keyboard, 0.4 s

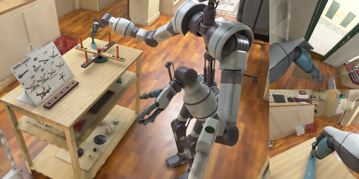R -372 1080 2248, -44 89 -8, -21 -2 98, 2, tips 21 41 153, 24 72 155, 9 56 79. L 41 800 912, -82 57 12, 8 -10 99, 119, tips 21 14 152, 30 -130 154, 6 -130 154. Base. Camera 1182, 1 61 80, 100 -1 0

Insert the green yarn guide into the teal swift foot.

R> f3 x1 thumb -2 -15 4 index -2 15 5
